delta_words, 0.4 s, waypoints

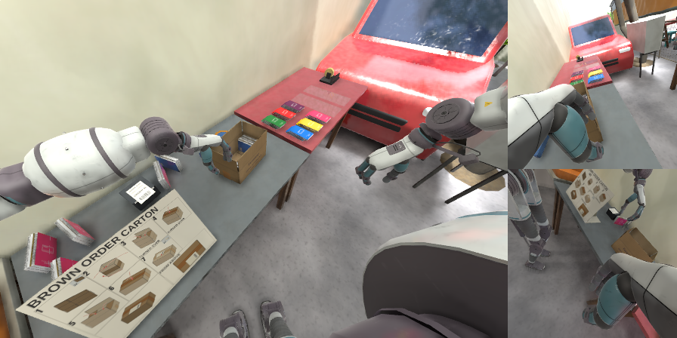R 437 499 349, 25 97 -1, -96 25 12, 37, tips 21 29 153, 29 86 154, 6 86 154. L -127 518 436, 27 96 -10, -51 6 -86, 52, tips 22 -22 154, 30 -93 155, 6 -94 155. Base. Head -14 52. Camera 770, 0 78 62, 100 0 0

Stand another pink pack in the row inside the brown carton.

R down 1 close 1t500500500i500500500m500500500 L left 96 down 19 away 23 tipaway 2 cw 7 tipleft 4 close 15t501486498i500508499m500505499 B500500500 E499500
